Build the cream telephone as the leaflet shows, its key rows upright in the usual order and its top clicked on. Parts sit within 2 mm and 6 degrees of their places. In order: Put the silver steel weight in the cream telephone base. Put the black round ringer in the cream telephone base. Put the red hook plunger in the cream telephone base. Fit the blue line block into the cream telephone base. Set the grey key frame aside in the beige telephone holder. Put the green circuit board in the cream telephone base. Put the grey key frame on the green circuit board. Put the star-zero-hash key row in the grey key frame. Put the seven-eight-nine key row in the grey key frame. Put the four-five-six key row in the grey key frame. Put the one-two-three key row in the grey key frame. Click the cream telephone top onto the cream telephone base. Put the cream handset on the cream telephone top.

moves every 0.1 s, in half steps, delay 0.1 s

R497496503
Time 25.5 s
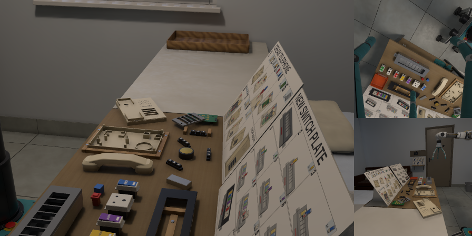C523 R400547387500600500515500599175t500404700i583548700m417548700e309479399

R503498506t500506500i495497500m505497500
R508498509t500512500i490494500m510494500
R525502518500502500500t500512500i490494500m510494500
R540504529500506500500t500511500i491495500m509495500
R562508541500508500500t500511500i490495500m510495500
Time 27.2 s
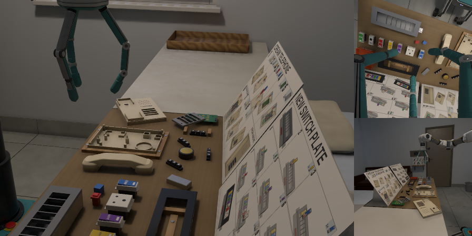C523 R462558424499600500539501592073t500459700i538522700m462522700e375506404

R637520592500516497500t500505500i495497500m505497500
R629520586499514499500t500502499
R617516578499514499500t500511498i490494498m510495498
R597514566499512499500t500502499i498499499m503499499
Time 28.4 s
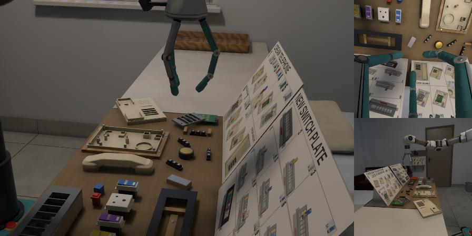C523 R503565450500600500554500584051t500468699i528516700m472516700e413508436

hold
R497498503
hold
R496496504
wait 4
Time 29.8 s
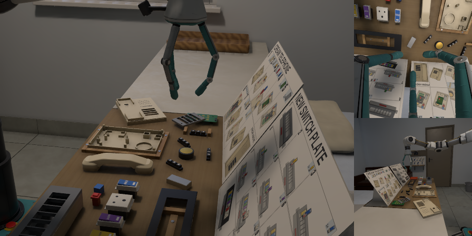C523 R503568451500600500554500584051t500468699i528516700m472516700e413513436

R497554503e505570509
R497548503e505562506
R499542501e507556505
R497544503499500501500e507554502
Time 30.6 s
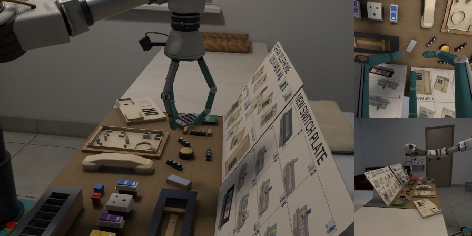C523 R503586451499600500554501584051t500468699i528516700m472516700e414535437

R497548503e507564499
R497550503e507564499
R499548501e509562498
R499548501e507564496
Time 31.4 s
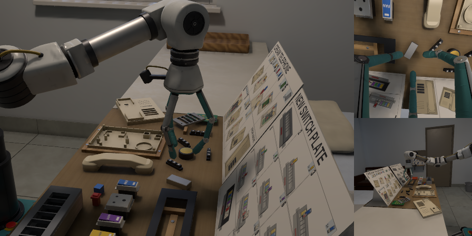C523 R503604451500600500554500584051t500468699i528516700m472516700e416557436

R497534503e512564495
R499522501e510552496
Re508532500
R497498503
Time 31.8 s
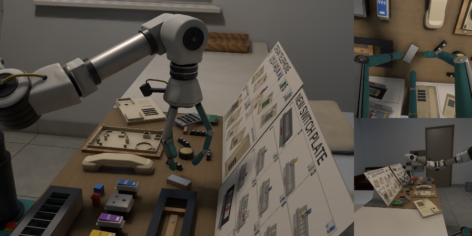C523 R503611451500600500554500584051t500468699i528516700m472516700e417568435

hold
hold
R499500501500500500500
R499500501
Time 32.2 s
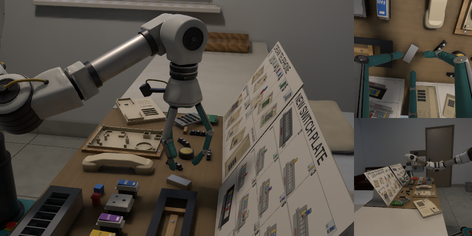C523 R503610451500600500554500584051t500468699i528516700m472516700e418570435

hold
R499508501t500505500i496498500m504497500
R500524500e491498490
R500542500501500499500t500505500i496498500m504497500e488496481
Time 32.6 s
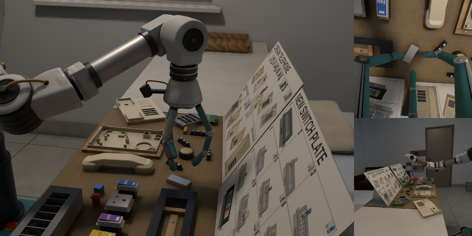C523 R503611451500600500554500584047t500470699i526515699m474515700e418570435

R500552500t500505500i496498500m505498500e484492477
R499552501i496498500m505498500e487496482
R499544501t500504500i496498500m505498500
R499530501t500504500i496498500m504497500
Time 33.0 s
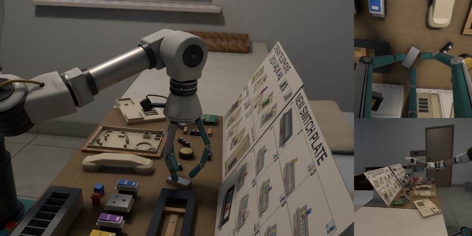C523 R503620450500600500554500584035t500476699i521512699m480512699e416569431

Rt500504500i496498500m504497500
Rt500499500i496497500m500499500
Rt500499500i496497500
Ri496496500
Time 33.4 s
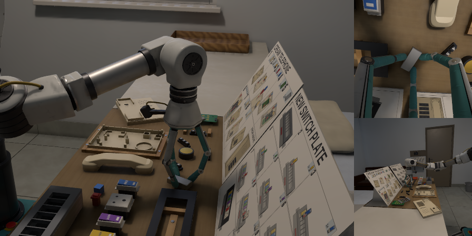C523 R503623450500600501554499584031t500476700i517511700m483511700e415570431

Ri496496500
Ri495496500
Rt500502499i498498499m502499499
Rt500507498i494495497m507496498
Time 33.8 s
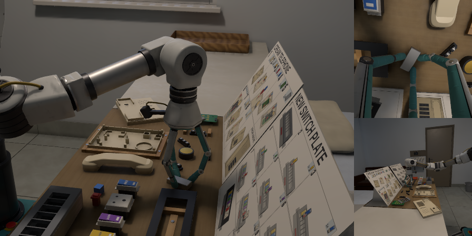C523 R503623450500600501554499584029t500475700i514509700m482510700e415570431

Rt500511497i491493496m511493497
Rm509494497
Rm504494498
Ri496492498m501494499
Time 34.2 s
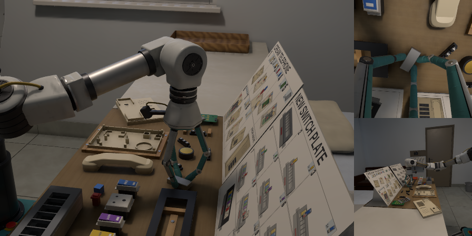C523 R503623450500600501554499584021t500476699i510509699m489509698e415570431

R500494503i497491498
hold
Ri498491498m501494499
hold
hold
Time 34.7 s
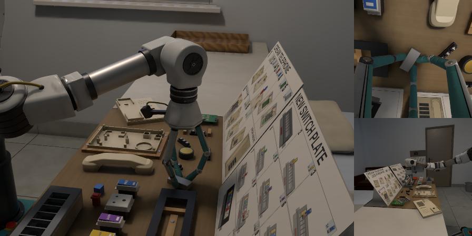C523 R504623450500600501554499584021t500476699i509508699m488508698e415570431

R497484503i499490498m500494499
R497472503e503478492
R494454508e504462483
R486444518499498499500e501450477
R471440537500494500500i499491498m499493499e496448471
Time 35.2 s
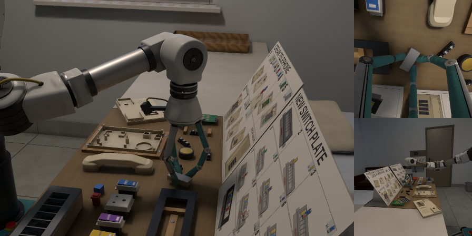C523 R503620450500600500554499584021t500476699i510508699m488508698e415567430

R456448559500490500500e489446467
R437464582500484500500e483450464
R421482604500480500500e483468472
R411490619501478501500e485484481
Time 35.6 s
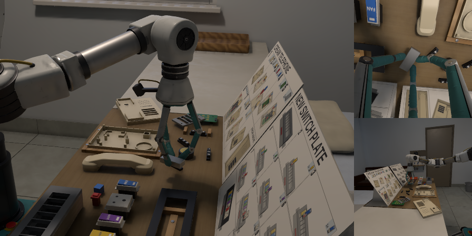C523 R498611458501600500550500587021t500475700i510507699m488507698e414558424

R405496627501476501500e493484490
R403498631501476501500e501490499
R400498631501476501500e510498508
R400498631501476501500e518498516
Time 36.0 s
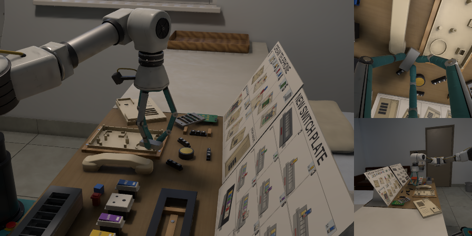C523 R483611478501600500538500593021t500475700i510507699m488507698e412555422

R403498631501476501500e524486521
R408498624501476501500e528486528
R414502613501478501500e530496533
R430508593501482501500
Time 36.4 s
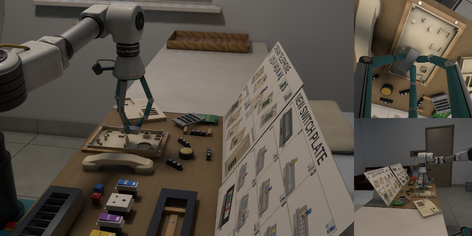C523 R467611500501600500525500597021t500475700i510507699m488507698e416553425

R446514571501488501500
R465520548501492501500
R480526526
R489530512
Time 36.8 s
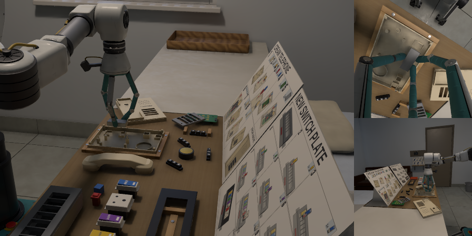C523 R457613513501600501516499599021t500475700i510507699m488507698e420555430

R496530504
R497520503
R499510501
hold
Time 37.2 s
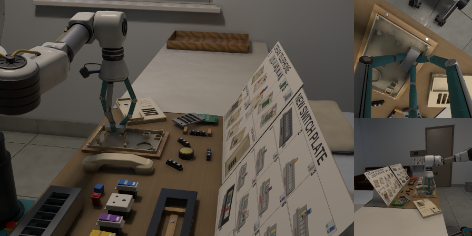C523 R456618515500600501515499599021t500475700i510507699m488507698e419558431

hold
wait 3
R497496503497498500500
R494496503494496497500
R493498504494494497500
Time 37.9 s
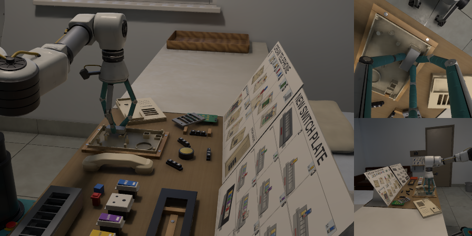C523 R456619515500600501515499599021t500475700i510507699m488507698e419559431

R496502504
R497504503
R499504501
R497504503
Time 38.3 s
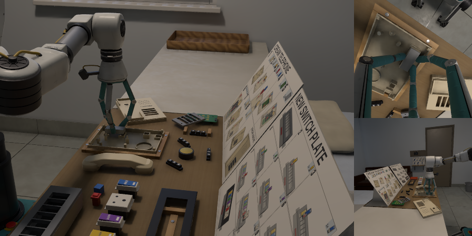C523 R455619515501600499513501599021t500475700i510507699m488507698e420559432

R499504501
R497506503
R500508503
R499508501
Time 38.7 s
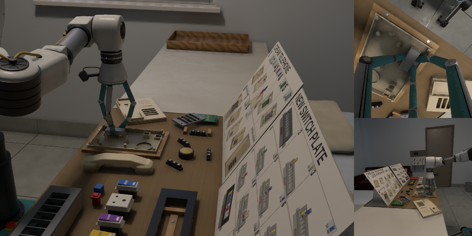C523 R455621515501600499513501599021t500475700i510507699m488507698e420559432

R499504501
R499496501
hold
hold
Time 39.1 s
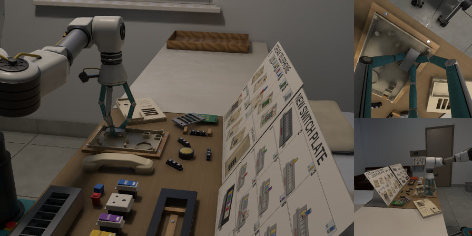C523 R455621515502600499513501599021t500475700i509507698m488507698e419560432

hold
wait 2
Rt500506499i500496500m499497500
Rt500499500i499500500m500500501
Ri501500500m499500500
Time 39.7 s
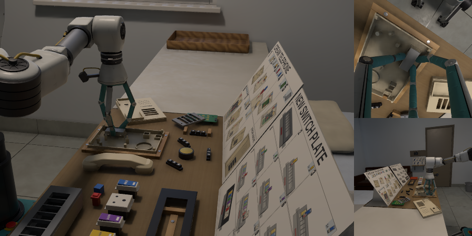C523 R455621515501600499513501599021t500475700i509507698m488507698e420560432

Rt500499500i502501500m498501500
Rt500499500i503501500m497501500
Rt500498500i503501500m496501500
Rt500496500i503501500m495502500
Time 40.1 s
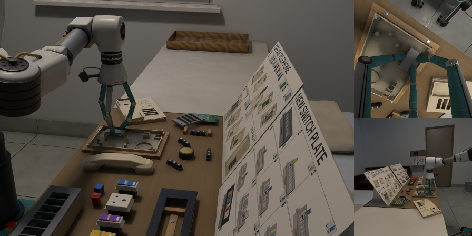C523 R455621515501600499513501599025t500473700i511509699m487508698e420559432

Rt500498500i503501500m495502500
Rt500501500
Rt500503500i501500500
R499494501t500504500
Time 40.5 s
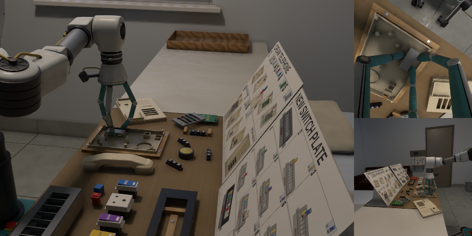C523 R455621515501600499513501599032t500470700i514510699m483509698e420559432

R497486503m499502501
R497474503
R498464504m501500500
R500464503i504502500m498501500
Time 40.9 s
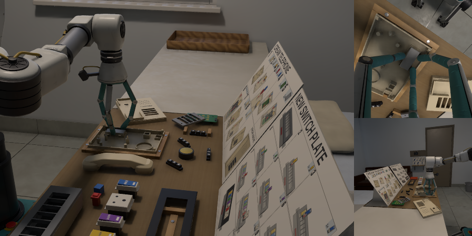C523 R455619515501600499513501599031t500474700i514510699m482511698e420559432

Ri507503501m497501501
Ri507503501m496502501
hold
hold
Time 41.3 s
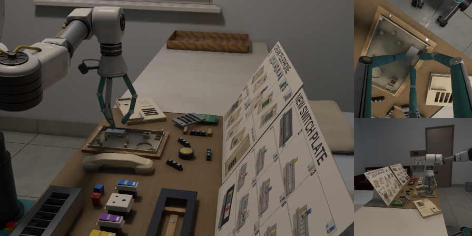C523 R455615515501600499513501599036t500474700i520512699m479512699e420557432

hold
R512488495t500496499i505502500m495503500
R529478484t500491499i509505500m491505500
R560476465500502500500
R590482448t500495500
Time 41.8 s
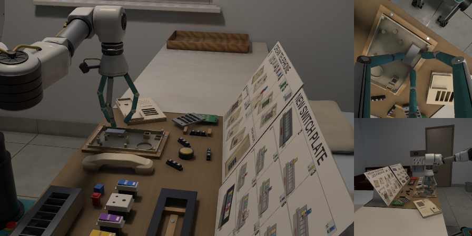C523 R457614514501600499513501599047t500470699i526515700m474515699e421556432

R618490431
R636494420500502500500
R643496416500502500500
R643496414500502500500e519480521
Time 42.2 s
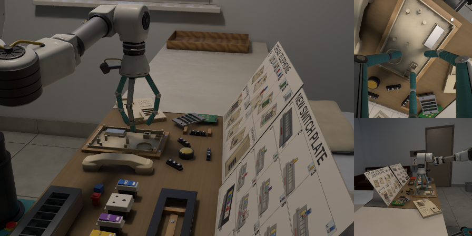C523 R475612503500600499513501599058t500465699i531518700m469518699e421553431

R637498419500502500500
R627502426
R601514441
R571522460
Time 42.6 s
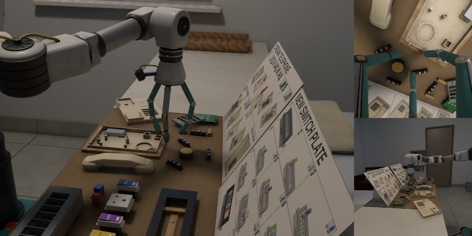C523 R498612489499600500515500599058t500465699i531518700m469518699e425550436

R538524479
R516518491
hold
R499502501
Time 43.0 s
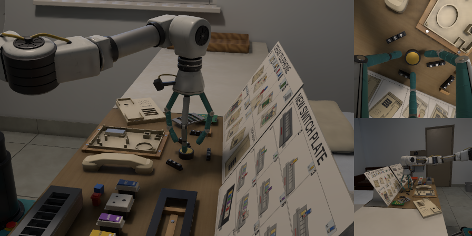C523 R507616484499600500515500599058t500465699i531518700m469518699e427551440

hold
hold
hold
R497510503500502500500t500502500i497498500m502499500
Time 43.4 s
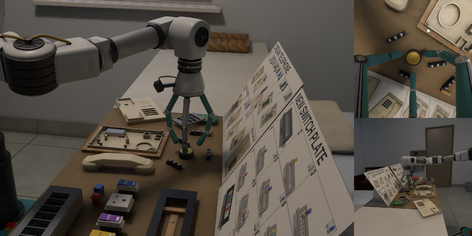C523 R507616483500600499515501599058t500465699i531518700m469518699e427551440

R497522503t500504500i496497500m504498500
R497530503t500504500i495497500
R497528503t500504500i495497500m504498500
Rt500504500i495498500m504498500
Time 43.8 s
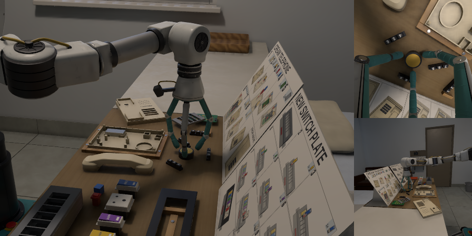C523 R507620483500600499516501599049t500469699i526515700m473516699e427553440

R499506501t500504500i495498500m504498500
Rt500504500i495497500m504498500
Rt500504500i496497500m504498500
Rt500504500i500499500m504498500
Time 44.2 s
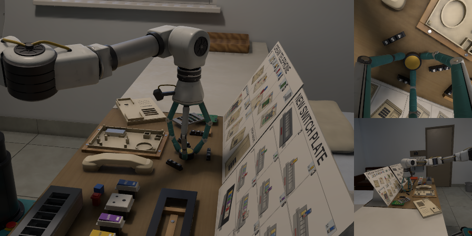C523 R507622483500600499516501599039t500473699i521512700m477514699e426554440

Rt500502499i495497498m504498499
Rt500506498i489494496m509495497
Rt500506498m509494497
Ri490495497
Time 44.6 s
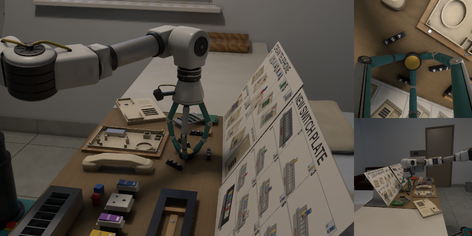C523 R507622483500600499516501599037t500474699i520512699m478513699e426554440

Ri491495498m508495498
hold
hold
R499486501
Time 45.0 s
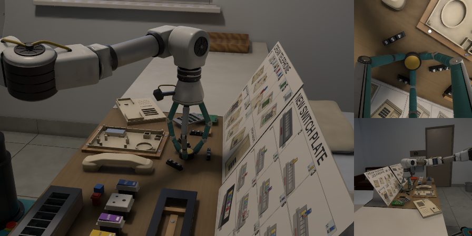C523 R507622483500600499516501599037t500474699i520512699m478513699e426554440

R496470504
R480440508e498472486
R457422515
R419432527
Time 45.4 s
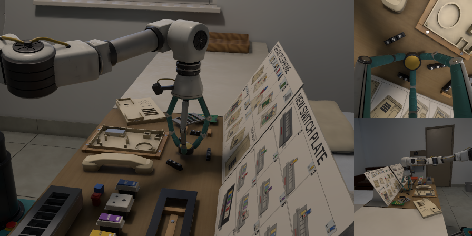C523 R506616484500600499516501599037t500474699i520512699m478512699e426552439

R385460537
R366490543
R371506542t500508498i490494497m510495497
R402522532t500509498i489493496m511494496e466518466
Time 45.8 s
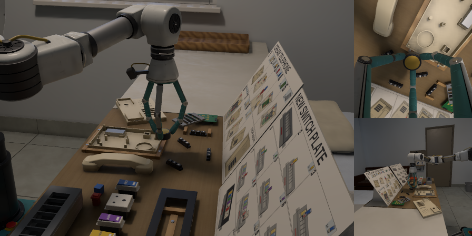C523 R488610490501600499516501599037t500474699i520512699m478512699e421551431

R438536521t500510498i488492496m513493496
R473540511
R490536507t500506499i491495498m508495498
R497524503
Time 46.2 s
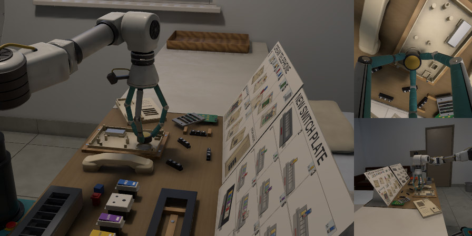C523 R478616493500600499516501599036t500475699i520511699m478513699e416554426

hold
hold
hold
hold
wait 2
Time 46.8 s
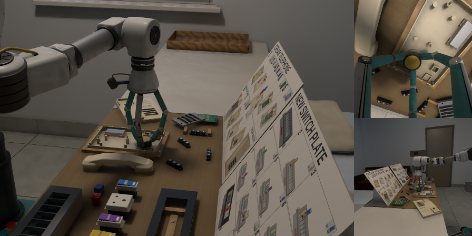C523 R478618493500600499516501599037t500474699i520512700m478513699e416555426

hold
R498498504501500501500
R498500504
R498504504
R497506503
R499506501
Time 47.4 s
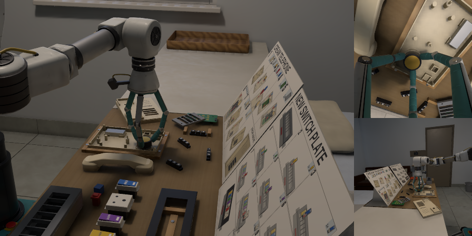C523 R478619493499600500516500599037t500474699i520512700m478513699e416555426

R499506501
R499506501
hold
Ri492494497
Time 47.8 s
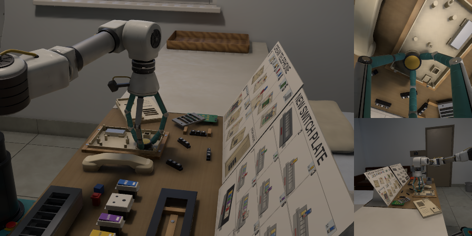C523 R478620493499600500516500599037t500474699i520512700m478513699e416556426

hold
hold
Rt500503499i496497499m504498499
Rt500501500i500501500m500500501
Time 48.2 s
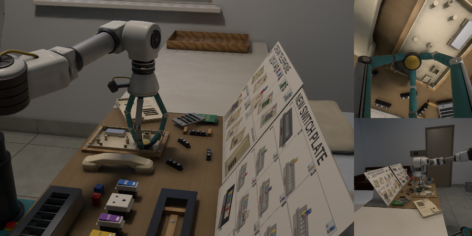C523 R478621493499600500516500599037t500474699i520511699m478513699e416556426

Rt500499500i501501500m499500500
Rt500498500i501501500m499501500
Rt500497500i502501500m498501499
Ri502501500
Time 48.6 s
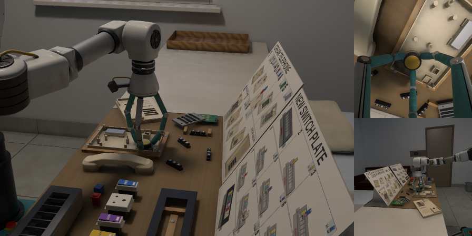C523 R478621493499600500516500599041t500472699i522513700m476514700e416556426

Rt500499500i504502500
hold
R499494501
R499484501
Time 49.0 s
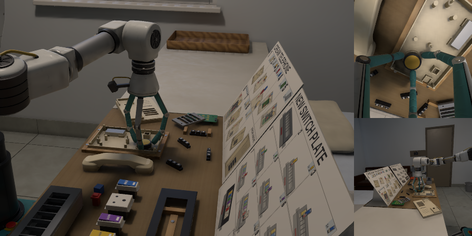C523 R478621493499600500516500599046t500471699i525515700m475514699e416556426

R499474501
R497462503
R497466503
R497476503
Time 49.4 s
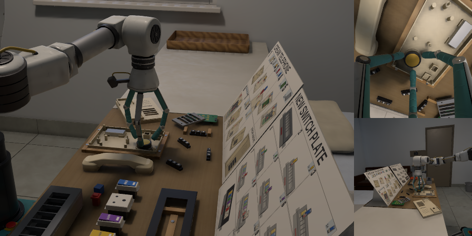C523 R478617493499600500516500599046t500471699i526515700m475514699e416555426

R499488501
R500494503
hold
hold
R493490490t500502501i497498500m501499501
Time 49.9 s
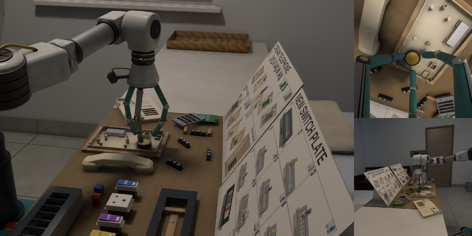C523 R478615493499600500516500599046t500471699i526515700m475514699e416554426

R489484473t500504501i495497500m503498501
R480480442499502499500t500505500m504498500
R470484414t500506500i495497500m505497500
R460488382500504500500t500504499i496498499m504498499
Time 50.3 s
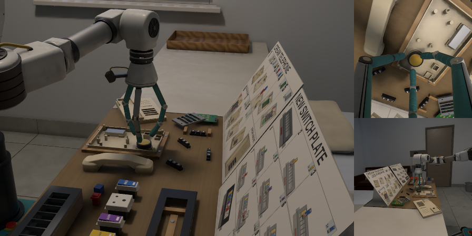C523 R477613489499600500516500599038t500474700i521512700m477513700e414553423

R452492360t500508498i491495497m509495498e401484414
R448494347500504500500t500502500i498499500m501499500e391478415
R447496343t500499501i502501501
R447498343497504500500t500497501m497502501
